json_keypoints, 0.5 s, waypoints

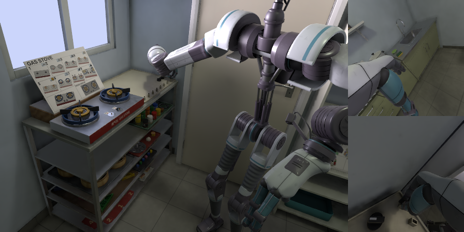R -157 -949 51, -6 3 -100, -86 51 7, 1, tips 21 46 153, 29 67 155, 5 68 154. L 520 422 292, 0 0 -100, -100 0 0, 119, tips 22 14 152, 30 -130 154, 6 -130 154. Base. Camera 956 575 755, -53 -68 -50, -81 58 7
{"right": {"points": [-149.1, -953.5, 170.9, -147.6, -954.8, 50.5, -165.6, -944.1, 52.0], "thumb": [21.2, 46.2, 152.7], "index": [29.5, 67.1, 154.7], "middle": [5.4, 68.3, 154.0]}, "left": {"points": [519.8, 422.1, 412.2, 450.2, 422.0, 292.3, 589.2, 422.1, 292.1], "thumb": [21.6, 13.6, 151.9], "index": [29.9, -129.6, 153.6], "middle": [5.8, -130.1, 154.5]}, "base": [0.0, 0.0, 0.000]}

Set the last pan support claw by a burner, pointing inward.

{"right": {"points": [-143.2, -951.9, 206.5, -142.3, -952.5, 86.1, -159.5, -942.5, 87.5], "thumb": [24.2, 66.0, 145.6], "index": [28.9, 52.2, 148.7], "middle": [5.9, 61.7, 151.0]}}
